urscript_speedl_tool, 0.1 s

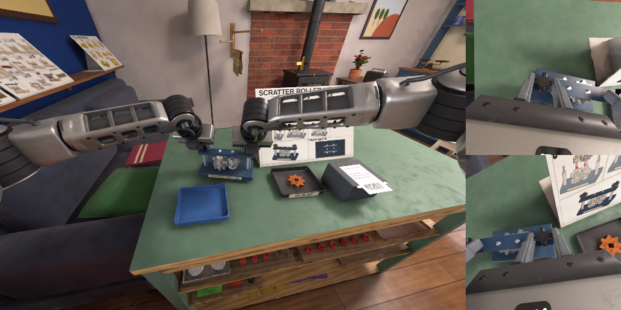R 58 299 442, 3 80 59, 100 0 -5, 35. L -105 300 462, 8 80 59, 99 -1 -12, 35. Base. Head -1 36. Camera 413, 0 60 80, 100 0 0

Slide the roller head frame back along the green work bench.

speedl(in_tool([0.121, -0.042, 0.011, 0.00, 0.00, 0.00]), a=5) # right
rq_move(198) # right
speedl(in_tool([0.104, -0.059, 0.024, 0.00, 0.00, 0.00]), a=5) # left
rq_move(199) # left
set_base([0.000, 0.000, 0.00])
set_head([0.00, 0.00])
